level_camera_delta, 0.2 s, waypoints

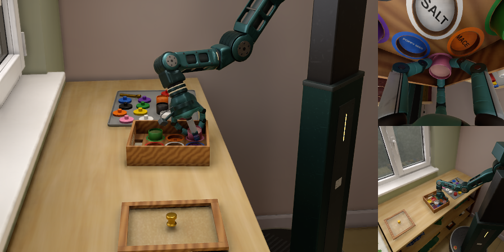R 16 667 1609, 29 90 33, -24 -26 93, 41, tips 0 -30 152, 25 14 152, -25 15 152. Base. Camera 710, 0 37 93, 100 0 0

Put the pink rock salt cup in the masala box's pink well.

R500498499493501499486t500509497i487493494m514492494 B499500500
